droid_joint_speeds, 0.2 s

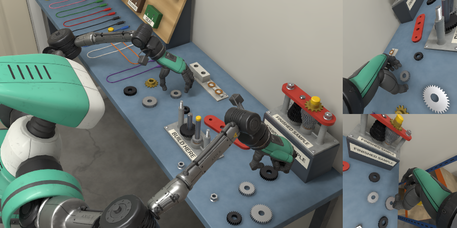R joints -19 134 65 78 95 -74 37, 707 -282 134, -1 0 -100, 99 -13 -1, 24, tips 17 20 107, 16 74 107, 6 44 74, -10 40 66, -21 39 60. L joints 118 66 -68 110 84 -73 20, 617 215 34, 3 -2 -100, -91 42 -4, 59, tips 15 -10 124, 21 -84 125, 4 -84 126, -12 -84 122, -27 -86 110. Torso joints 27. Base. Camera 230 -916 1001, 23 70 -67, 95 -31 1

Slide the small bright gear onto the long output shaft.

[0.01, -0.01, 0.00, 0.01, 0.00, 0.00, 0.00, 0.75, 0.000, 0.000, 0.000, 0.000, 0.000, 0.000, 0.000, 0.000, 0.000, 0.000, 0.000, 0.000, 0.000, 0.000, 0.000, -0.13, 0.04, -0.04, 0.09, -0.11, 0.13, 0.05, 0.45, 0.000, 0.000, 0.000, 0.000, 0.000, 0.000, 0.000, 0.000, 0.000, 0.000, 0.009, 0.000, 0.000, 0.008, -0.002, 0.000, 0.000, 0.000, 0.00]
